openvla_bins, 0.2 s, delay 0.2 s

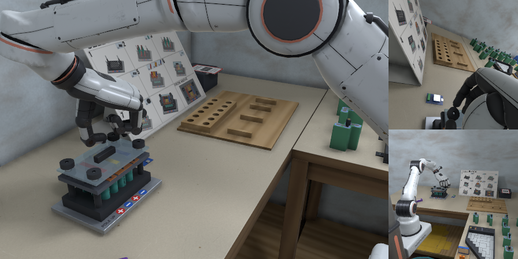R -174 24 797, -4 84 54, 83 -28 48, 16, tips 24 40 154, 24 93 156, 9 61 105, -14 56 92, -30 56 84. Base. Camera 469, 0 -90 -44

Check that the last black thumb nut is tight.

132 120 122 128 116 122 29 128 128 128 128 128 128 128 128 128 128 128 128 128 128 128 128 128 128
